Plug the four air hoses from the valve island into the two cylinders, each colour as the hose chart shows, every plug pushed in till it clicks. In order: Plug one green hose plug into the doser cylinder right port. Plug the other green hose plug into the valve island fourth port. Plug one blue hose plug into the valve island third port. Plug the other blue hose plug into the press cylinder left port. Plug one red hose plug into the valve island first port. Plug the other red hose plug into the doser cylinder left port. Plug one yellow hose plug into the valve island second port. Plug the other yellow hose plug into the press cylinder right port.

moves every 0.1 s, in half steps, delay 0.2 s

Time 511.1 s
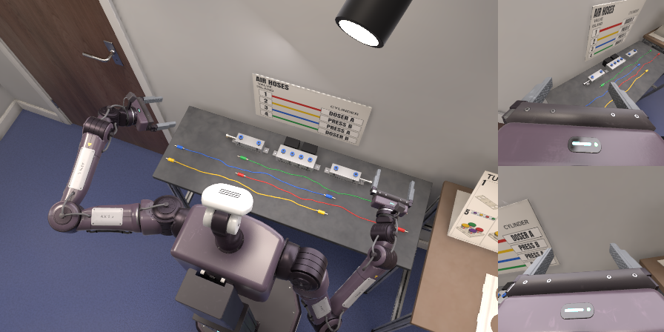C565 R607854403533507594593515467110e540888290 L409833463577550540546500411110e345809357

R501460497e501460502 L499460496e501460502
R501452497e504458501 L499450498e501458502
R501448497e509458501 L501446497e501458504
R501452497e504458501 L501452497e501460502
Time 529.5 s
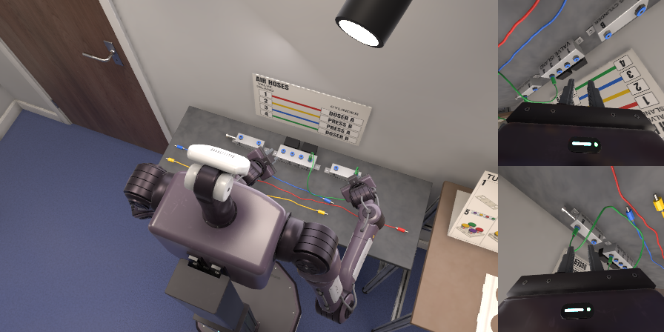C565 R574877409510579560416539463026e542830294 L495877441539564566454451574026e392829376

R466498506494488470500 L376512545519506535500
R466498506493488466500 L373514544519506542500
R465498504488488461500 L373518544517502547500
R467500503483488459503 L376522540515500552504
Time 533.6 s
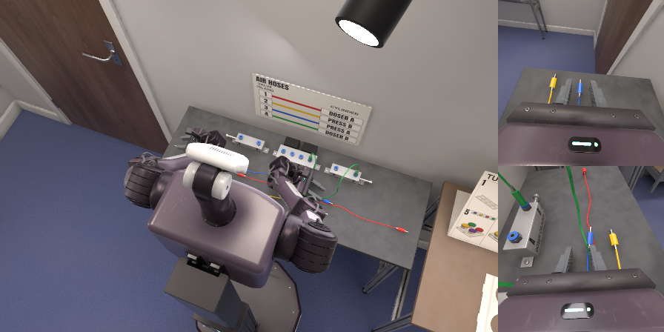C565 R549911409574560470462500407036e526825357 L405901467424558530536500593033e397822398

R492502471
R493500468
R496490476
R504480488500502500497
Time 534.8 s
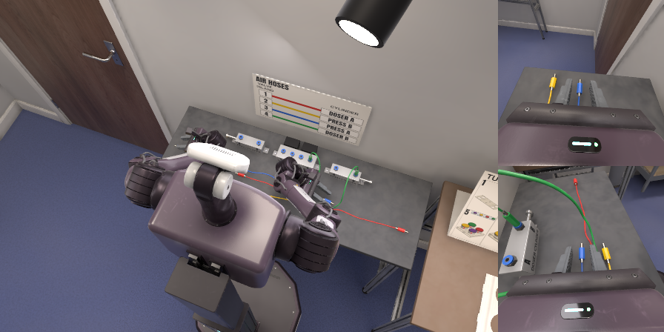C565 R554906403572560465456500410033e537826353 L405901467424557530536500593033e396822398

R501500497500500500495 L501500497500500500492
R505508496 L494516500500502500500
R508518492 L486532503
R506520493 L488538503
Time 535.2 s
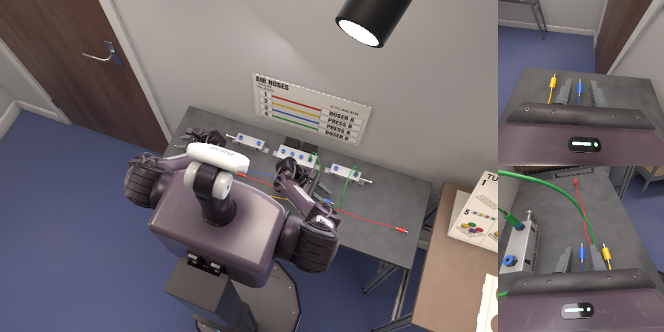C565 R554906403572560465456500410033e536826353 L405902467424558530537500593033e397822398

R500520496 L492536501500502500500
R500516496 L497528499
R500512496 L499520498500500500500
L501510497
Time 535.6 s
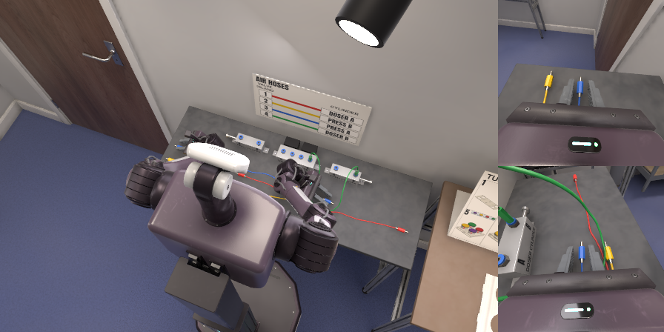C565 R555911402572560464455500410028e532827353 L402910468424557531538500593025e403825396

hold
hold
R501500497501500502473 L501500497500500500475
hold
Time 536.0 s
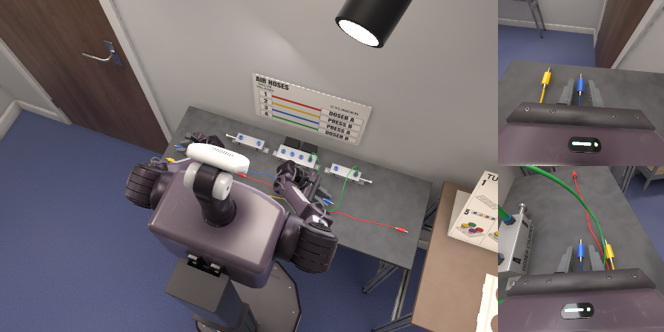C565 R555912402572560465456500410028e531826354 L402912468424557531537500593025e404826396

hold
hold
hold
hold
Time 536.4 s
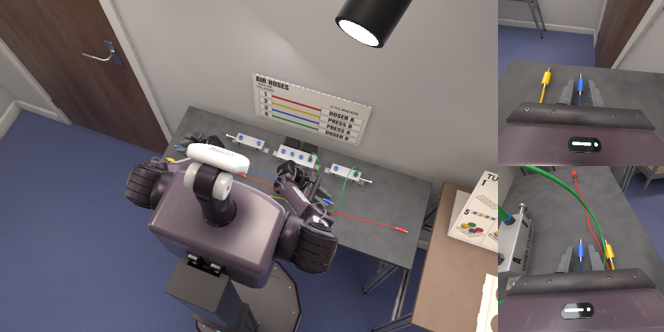C565 R555912402571560465456500410020e532827353 L402912468424557531537500593025e404826396

hold
hold
L501500497
hold
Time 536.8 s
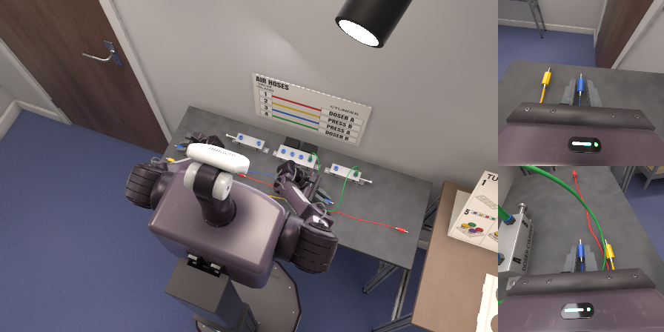C565 R555912402571560465456500410013e532827353 L402912468424557531537500593013e404826396

hold
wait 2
Re512500497
Re521500493
Re521500493
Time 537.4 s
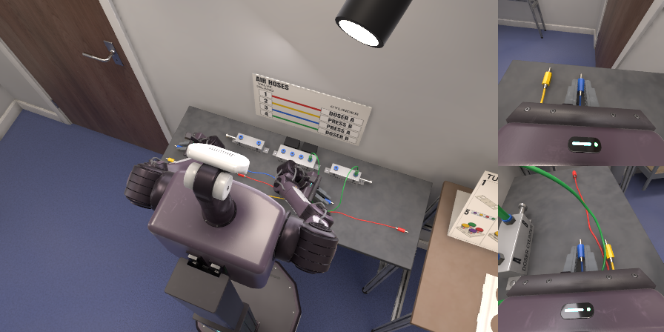C565 R555912402571560465456500410013e533827353 L402912468424557531537500593012e404826396

Re517500495
hold
Re512500497
R492490508509498501500 L514490498507504495500
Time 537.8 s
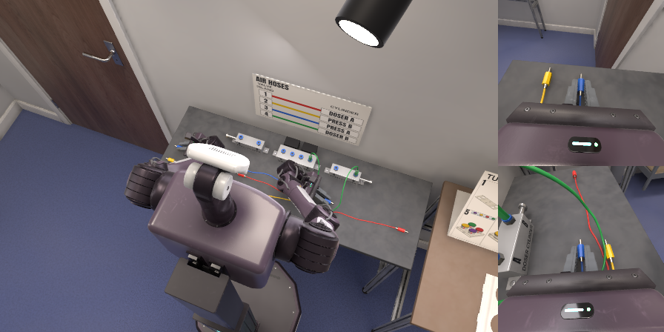C565 R555912402571560465456500410013e537827351 L402912468424557531537500593012e404826396

R482476518522494502500 L533476495516508491500
R479466522535492505500 L538464493527512482500
R483462518545490510500 L534460494536516472500
R485458515551490514500 L534456494539516462500
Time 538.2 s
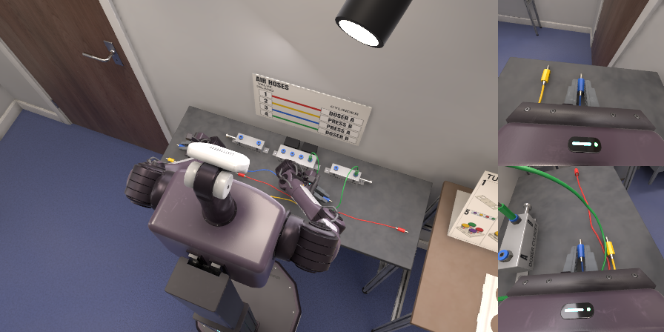C565 R552909405572565474458510410013e545827346 L407909468428558538541490591012e398824395

R481456517551492518500 L538456493536516457500
R478454520548494521500 L543454493532516452500
R477452523543498526500 L549452493528516447500
R476452525539500527500 L555448492520512444500
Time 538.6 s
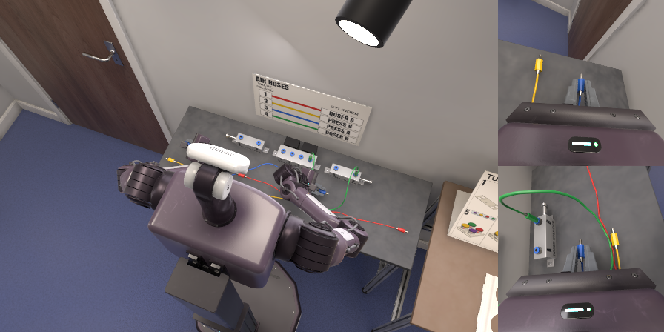C565 R548900409564577505461538416013e561824336 L415900466453562562543454578012e382820388

R473450528537502528500 L562446492512510441500
R471446536536506529500 L569444495505508439500
R473444544534508529500e490512465 L576444497499506440500
R472444553533510532500e471520466 L583446503492504438500
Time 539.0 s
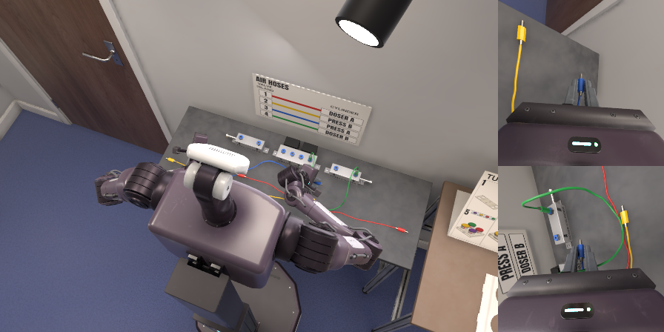C565 R542889415547583529451552430013e564824327 L428889465486567573523430568012e370815377

R474444558532514535500e449532471 L589446507484500440500
R475448560530518535500e428538478 L590450508476496443500
R474452563529518538500 L589454511470492448500
R476458564528522541500 L585460513465486452500
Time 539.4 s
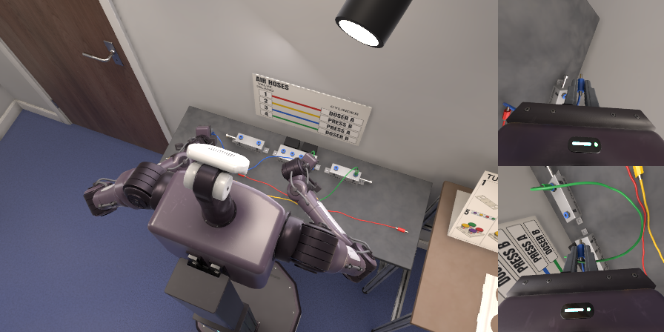C565 R536876428530584546432552449013e554830320 L446877466519571568491432573012e371818371

R480468562524526542500 L581470512462480455500
R485484552520530544500 L566486514460476460500
R492500538516532545500 L548502513458472467500
R496520521513534542500 L526522506461468473500
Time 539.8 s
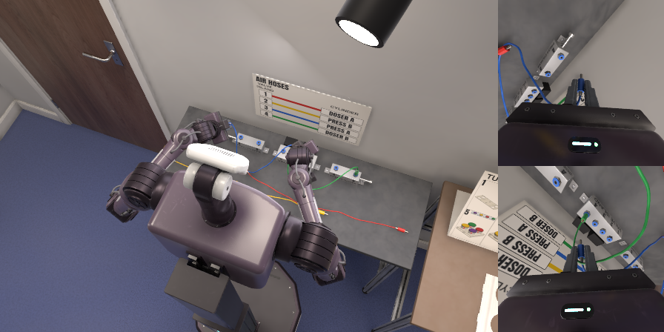C565 R531869442513581557410534472013e531836322 L464869470538576553461462584012e391829373

R498540505507534538500 L511540500465466478500
R499558498503526529500 L502556495474472485500
R498568496501518519500e475496508 L500566496486482493500
R499570498499510509500e509500507 L501572497492490497500
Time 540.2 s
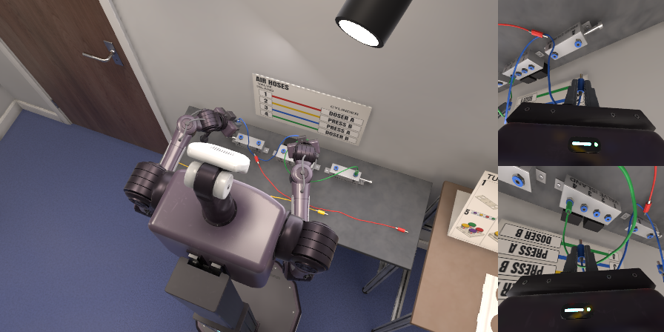C565 R530875446503579561400506498013e514836323 L469876472543581540437495577012e404833375

R501566497e518502508 L501568497
R503546497 L501544497
L498516496
L498500496
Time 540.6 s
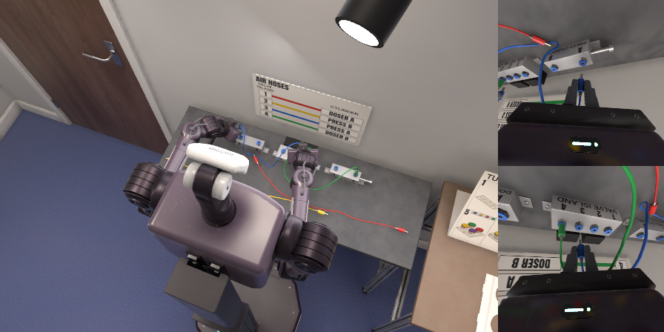C565 R530890446502579561400500504013e515836324 L469891471542582538432501573012e404833374

hold
hold
R502500499
hold
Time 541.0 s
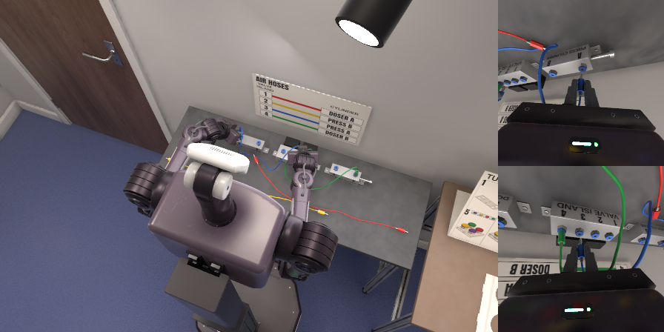C565 R530891446502579561400500504013e515836323 L469892471542582538432501573012e404833374

L504498498
hold
hold
R501508497 L497506497503500501500
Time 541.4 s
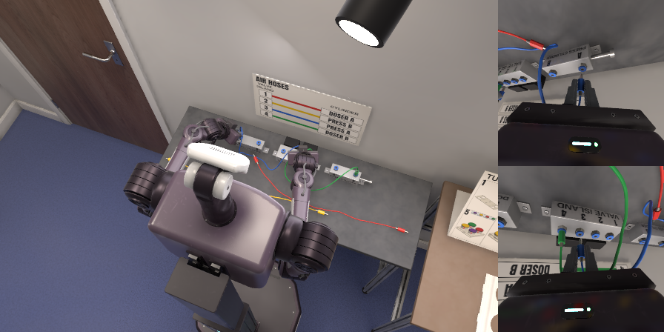C565 R530891446502579561400500504013e516836324 L469892471542582538432501573012e404833374

R501516497 L495512498
R501514497 L497512497
R501510497 L499508498
R501508497 L498508496
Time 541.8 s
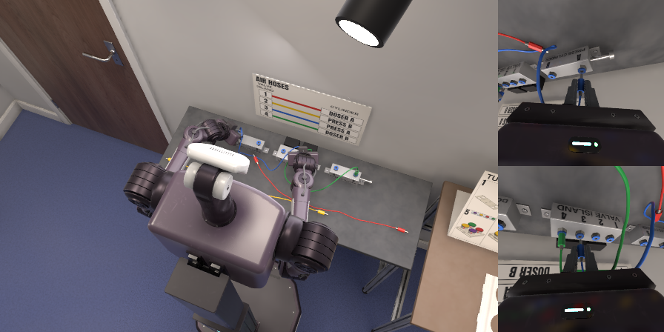C565 R530894446502579561400500504013e516836324 L469894471542582539432499573012e403833374

R500510496 L498508496
R500510496 L500510496
R500510496 L500512496
R500508496
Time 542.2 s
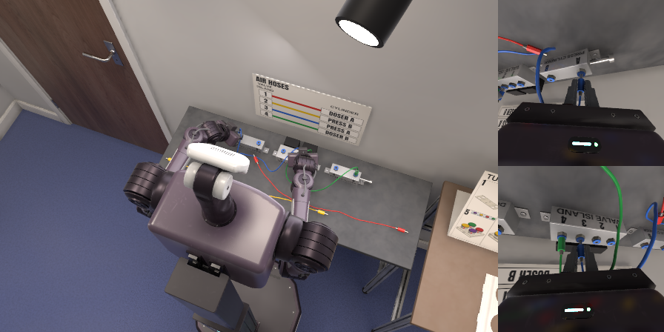C565 R530896446502579561400500504013e516836324 L469895471542582540432499574012e403833374

R500508496498500501500
hold
hold
R500514496496500502500 L498514496497500503500
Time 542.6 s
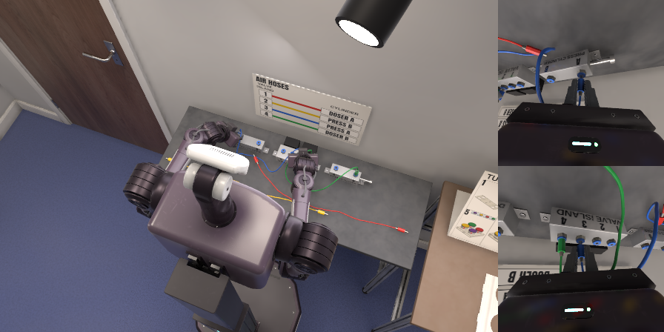C565 R530896446502578562400500504013e516836324 L469896471542581540432499573012e403833374

R500520496494500500500 L498520496
R500524494494500500500 L496524495495500504500
R501528493494500500500 L496528495
R501534491 L496532495
R501536491492500501500 L495534493494500507500
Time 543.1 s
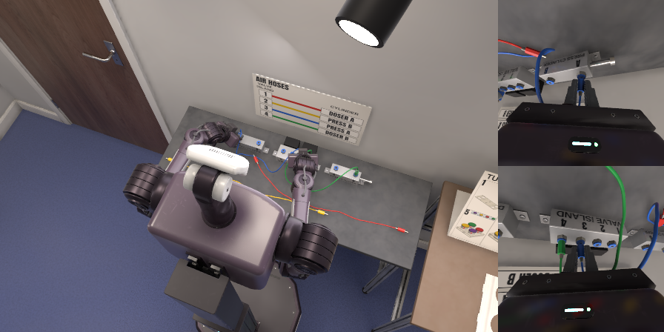C565 R530897446502579562400500504013e516835326 L469897471542582539432499574012e404833375

R501528491 L493528494
L495526493
R500518494494500500500 L496516495495498504500
R500508496496500500500 L498506496498500501500
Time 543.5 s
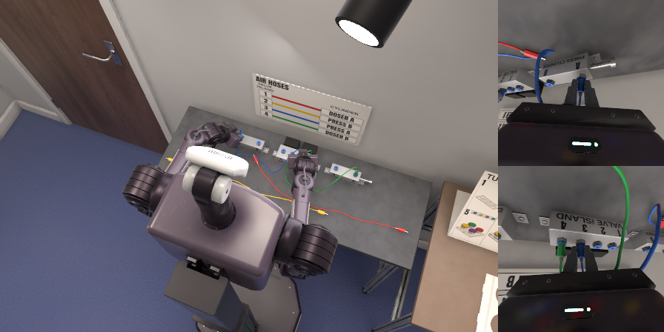C565 R530899446502579562400500504013e516835326 L469899471542582539433499574012e404833376

R500500496498500501500 L498498496500500500500
R501494497500500500500 L501492497
R501492497 L501488497
hold
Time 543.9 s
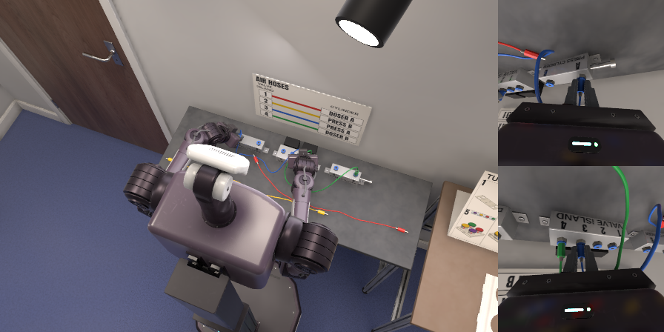C565 R530899446502579561400500504013e516836325 L469899471542582538433500574012e404833375

L501488497504500498500
hold
hold
R501494497503500501510 L499494498502500499510
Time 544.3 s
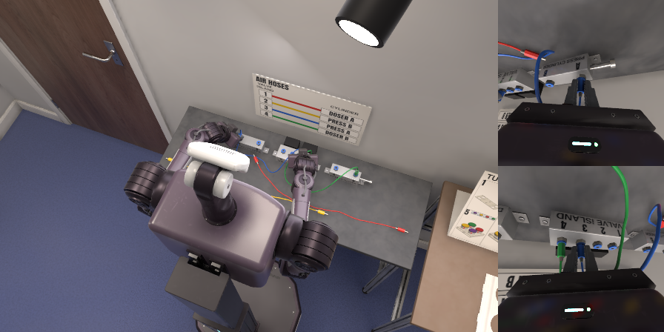C565 R530899446502579561400500504013e516836325 L469899471542582539432500574012e404833374

R501498497501500502508 L499498498500500500509
R499498498500500500500
hold
hold
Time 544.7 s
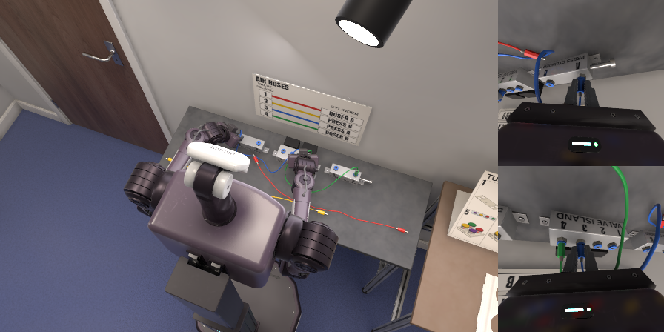C565 R530898446502579561400499504013e516836325 L469898472542582539432500574017e404833375

hold
L500502496
R501498493 L500498494
R501476476 L486476482503502501500
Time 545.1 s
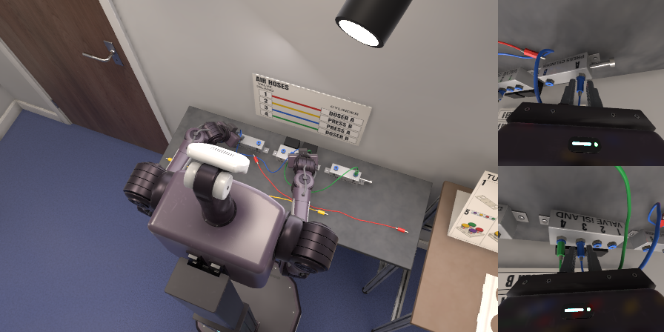C565 R530898447502579561400500504021e516836325 L469898472542582539432500574021e404833375

R500454457500498496500 L471454471506504504500e476500467
R500444448501492482500 L466442464513512510500
R504444446503486471500 L467442462519520516500
R522444439501484461500 L475442460527528524500
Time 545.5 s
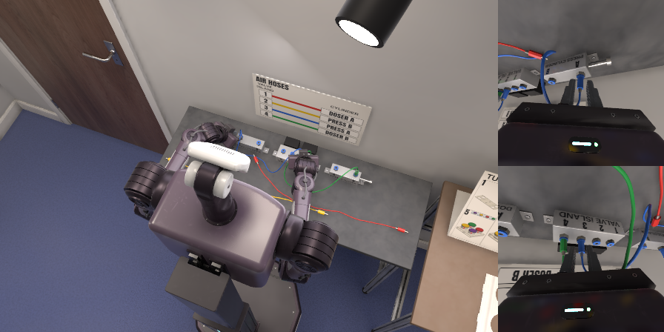C565 R530892441503579561400503502021e517836316 L465892468541582540434496575021e398833368

R542446429497482456503 L490444459531532528503
R573458425495484457500 L514456460531530528500
R601474426492486460505 L534470462527526528505
R620490433490488461500 L544482469522524528500
